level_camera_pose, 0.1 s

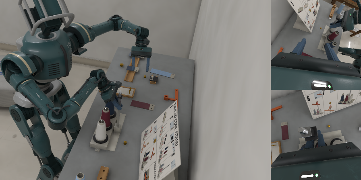R 22 1099 1304, 58 81 -10, -18 1 -98, 12. L 122 986 1500, 1 69 -72, -100 0 -2, 66. Base. Camera 1283, 6 60 80, 100 -9 0
R506775576558581490482501402012 L530746625501569428400500498066 B500500500

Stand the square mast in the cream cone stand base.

R505775576557581490482501402000
